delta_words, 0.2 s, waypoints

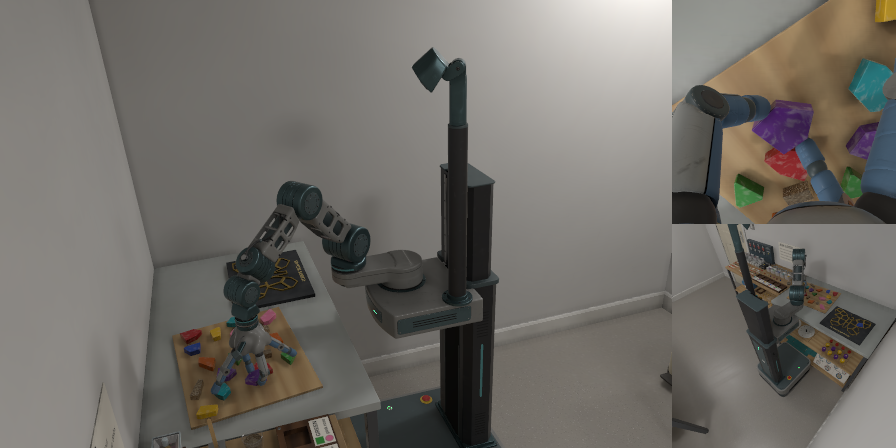R -301 983 1243, -1 100 0, -57 0 82, 41, tips 0 -30 157, 118 0 143, 0 30 157, -119 0 142. Base. Camera 1042, -3 41 91, 100 8 0

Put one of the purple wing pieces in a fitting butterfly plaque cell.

R left 6 up 11 away 51 cw 1 close 15t500502499i496500503m500496499r502500501 B500500500
